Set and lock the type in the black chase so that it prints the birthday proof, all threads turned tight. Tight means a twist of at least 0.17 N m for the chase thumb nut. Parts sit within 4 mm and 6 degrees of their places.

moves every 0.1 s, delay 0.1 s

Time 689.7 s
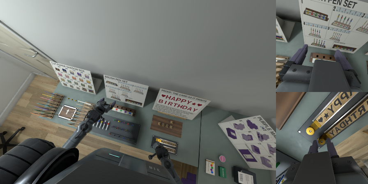C572 R543744198500600500575500434033e571628136 L439697295518574565597500474094e390627182

R500500500500445501500
R500500500499445501500
R500500500499444500500
R500500501500444500500
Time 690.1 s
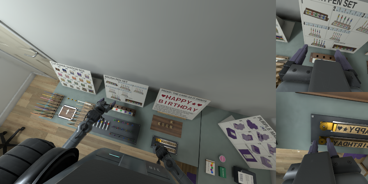C572 R541743197500600500599500514033e587629147 L437696294517574565597500474094e389626181

R500500500500444501500
R499500500499444501500
R500500501500444500500
R500500501500444500500
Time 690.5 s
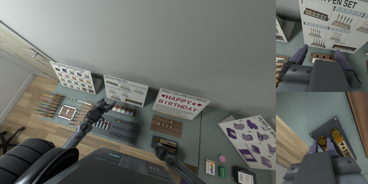C572 R541744197500600500553500585033e598629160 L437696294517574565597500474094e389626181

R500500500500444500500
R500500500500444500500
R500500500499444500500
R500500500499444500500e509499531
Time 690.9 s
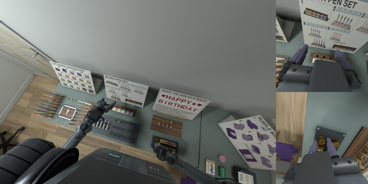C572 R541744197500600500470500595033e605629172 L437696294517574565597500474094e389626181

R500500500500444500500
R500500501500444500500
R499500500499444500500
R499500501499444500500
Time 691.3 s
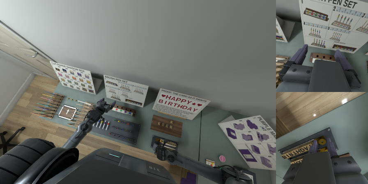C572 R541744197500600500413500549033e608628185 L437697294517574565597500474094e389626181

R500500500500443500500
R500501500500445500500
R500504500499450500500
R500508501499458500500
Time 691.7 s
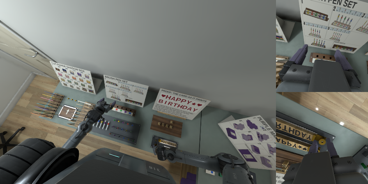C572 R541744197500600500410500457033e608628199 L437697294517574565597500474094e389626181

R500508500500476500500
R499506500500492500483
R500503499
hold
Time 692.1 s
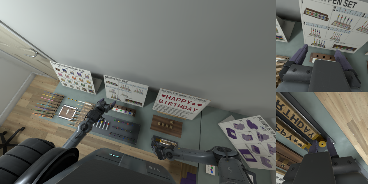C572 R541747197501600500428501431032e605629206 L437697294517574565597500474094e389626181

hold
hold
hold
hold
R500500500500500500490
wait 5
R500500500500518500500
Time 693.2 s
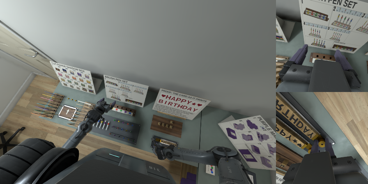C572 R541747197500600500427500431023e605629206 L437697294517574565597500474094e389626181

R500500500500537500500
R500500500500548500500
R500500500500554500500
R500500500500556500500
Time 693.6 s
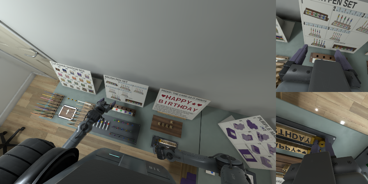C572 R541747197500600500402500482023e606630198 L437697294517574565597500474094e389626181

R500500500501556500500
R500500500501557500500
R500500500500557500500
R500500500500556500500
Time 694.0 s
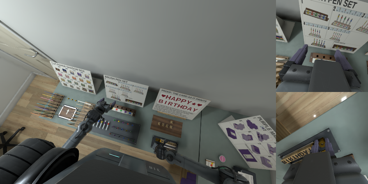C572 R541747197500600500423500564023e606630183 L437697294517574565597500474094e389626181

R500500500500556500500
R500500500500556500500
R500500500500556500500
R500500500501556500500e488500475
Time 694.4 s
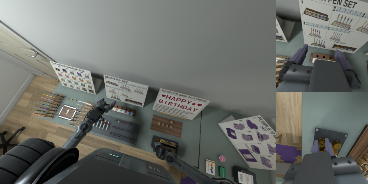C572 R541747197500600500498500600023e602630170 L437697294517574565597500474094e389626181

R500500500500556500500
R500500500500556500500
R500500500500557500500
R500500500500556500500
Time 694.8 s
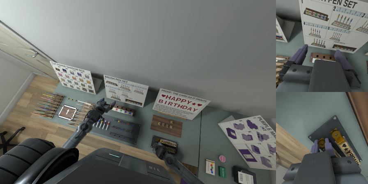C572 R541747197500600500575500566023e595630158 L437697294517574565597500474094e389626181

R500500500500556499500
R500500500500556500500
R500500500500556500500
R500500500500556500500
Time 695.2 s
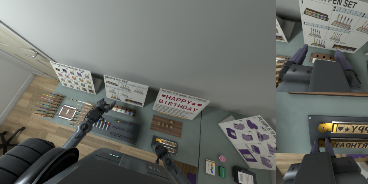C572 R541747197500600500599500485023e583630145 L437697294517574565597500474094e389626181

R500500500500557500500e457498479
R500500499500556500500
R500500499500556500500
R500500499500556500500
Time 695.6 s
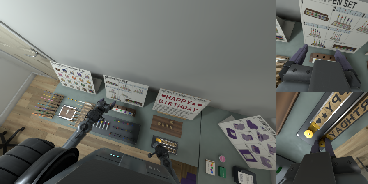C572 R541747197500600500553500415023e563629136 L437697294517574565597500474094e389626181

R500500499500556500500e444497496
R500500499500556500500
R499500499500556500500
R499500498499556500500e447495514
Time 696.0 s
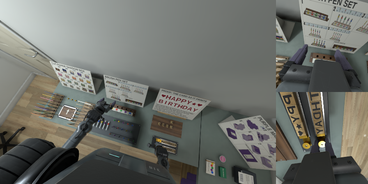C572 R543747198500600501479500402023e540628134 L439697295518574565597500474094e390627182

R499500498499555500500e470497510
R499500498499550500500e486498505
R499500498499542500510e495499502
R499500498499524500505
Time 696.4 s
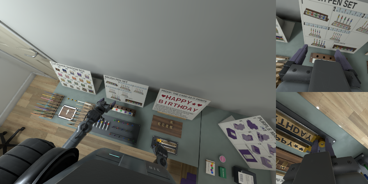C572 R542747197500600501414500449023e522626138 L437696294517574565597500474094e389626181

R499500498499507500500e501500499
hold
hold
hold
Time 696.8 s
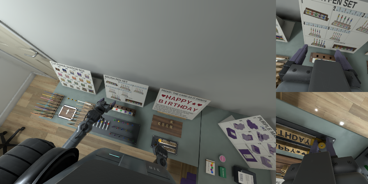C572 R543748197500600500405500470028e524626139 L439697294518574565597500474094e390627182

R499498502500497500500
R500492501500482500500
R500488501500465500500e535497482
R501491500500453500500e550500483
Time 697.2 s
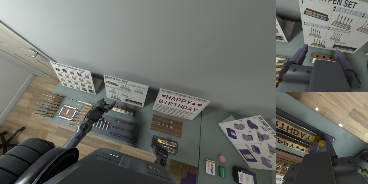C572 R543745198500600500412500452028e527626137 L439697295518574565597500474094e390627182

R500497500500447500505e557503489
R500500501500445501500
R500500500500444501500
R500500500500444501500e558503509
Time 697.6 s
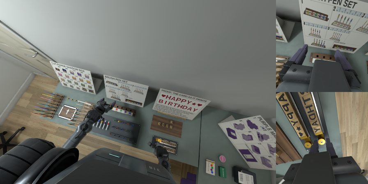C572 R543744198500600500475500403033e550627132 L439697295518574565597500474094e390627182

R501500500500445500500
R501500501500445500500
R499500501500445501500
R500500501500445501500e544502526
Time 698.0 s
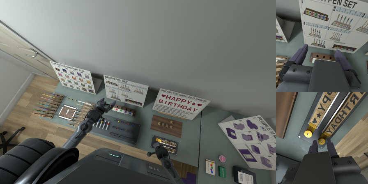C572 R541744197500600500557500418033e573628137 L437697294517574565597500474094e389626181

R500500500499445500500
R501500500499445500500
R499500500500445501500
R500500501500445501500
